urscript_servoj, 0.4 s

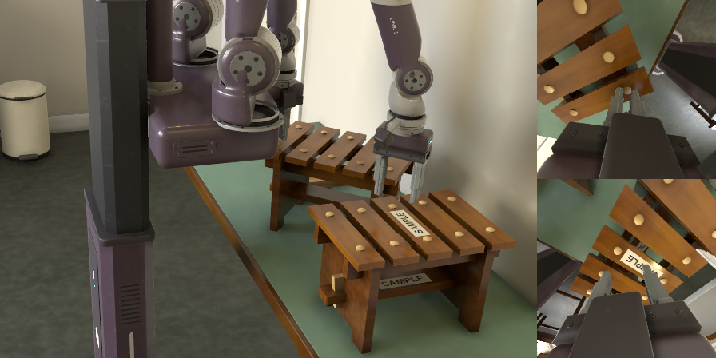R joints 23 0 52 106 0 22 -69, 321 -300 253, 0 0 -100, 72 -70 0, 56. L joints -33 -3 54 124 0 5 -47, 226 79 226, 0 0 -100, -99 -17 0, 16. Torso joints 841. Base. Camera -352 -1385 842, 33 85 -42, 94 -34 5
servoj([0.4005, -0.0050, 0.9129, 1.8413, -0.0014, 0.3880, -1.1968]) # right
rq_move(102) # right
servoj([-0.5835, -0.0478, 0.9384, 2.1578, 0.0008, 0.0920, -0.8216]) # left
rq_move(213) # left
set_torso([0.841])
set_base([0.000, 0.000, 0.0000])

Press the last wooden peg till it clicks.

servoj([0.4002, -0.0022, 0.9363, 1.8236, -0.0020, 0.3786, -1.1957]) # right
servoj([-0.1985, -0.0772, 0.8819, 2.2732, 0.0298, 0.0737, -1.2352]) # left
rq_move(66) # left
set_torso([0.846])
set_base([0.000, 0.000, -0.0001])
